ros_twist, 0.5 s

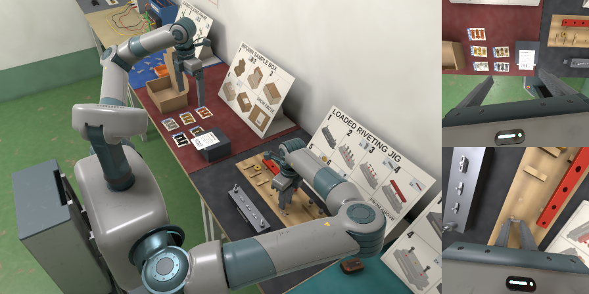R 556 -43 838, 0 1 -100, 96 27 0, 25. L 424 411 1092, 0 0 -100, 16 -99 0, 128. Base. Camera 28 -600 1804, 33 66 -68, 87 -49 -4

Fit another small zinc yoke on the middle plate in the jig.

right_twist: {linear: {x: -0.050, y: 0.014, z: 0.055}, angular: {x: -0.02, y: -0.01, z: 0.50}}
right_gripper: {position: 0.022}
left_twist: {linear: {x: 0.000, y: 0.000, z: 0.000}, angular: {x: 0.00, y: 0.00, z: 0.00}}
left_gripper: {position: 0.128}
cmd_vel: {linear: {x: 0.000, y: 0.000}, angular: {z: 0.000}}
